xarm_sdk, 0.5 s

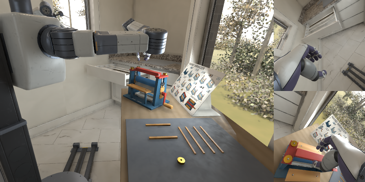R 598 -277 1127, 1 0 -100, 82 -57 1, 37, tips 15 21 124, 24 73 125, 7 73 125, -10 40 66, -21 39 59. L 471 349 1220, 0 0 -100, -98 -20 0, 42, tips 15 -18 125, 21 -75 125, 4 -76 125, -12 -76 122, -27 -78 109. Base. Camera -301 -707 1258, 83 43 -35, 47 -88 4
right.set_servo_cartesian([597.6, -277.1, 1126.7, 179.6, -0.1, 55.3])
right.set_gripper_position(330)
right.move_thumb(15.3, 20.8, 124.4)
right.move_index(23.8, 72.9, 125.2)
right.move_middle(6.7, 73.3, 125.3)
right.move_ring(-9.7, 40.4, 66.2)
right.move_little(-21.0, 38.8, 59.4)
left.set_servo_cartesian([471.1, 349.3, 1219.7, 179.9, 0.2, -78.5])
left.set_gripper_position(373)
left.move_thumb(15.2, -18.4, 124.6)
left.move_index(21.1, -75.2, 125.2)
left.move_middle(4.2, -75.8, 125.3)
left.move_ring(-12.4, -75.9, 121.7)
left.move_little(-27.4, -78.0, 108.8)
base.move(0.0, 0.0, 0.0)

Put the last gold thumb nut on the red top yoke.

right.set_servo_cartesian([503.1, -357.2, 1091.0, 179.8, -0.5, 70.2])
right.move_thumb(15.4, 20.7, 124.3)
right.move_index(23.7, 72.9, 125.1)
right.move_middle(6.6, 73.4, 125.2)
right.move_ring(-9.8, 40.5, 65.5)
right.move_little(-20.7, 38.8, 59.4)
left.set_servo_cartesian([471.3, 350.1, 1219.3, 179.9, 0.3, -78.4])
left.set_gripper_position(375)
left.move_thumb(15.6, -17.6, 124.2)
left.move_index(20.8, -74.6, 125.8)
left.move_ring(-12.4, -75.7, 121.7)
base.move(0.2, 0.1, 0.0)
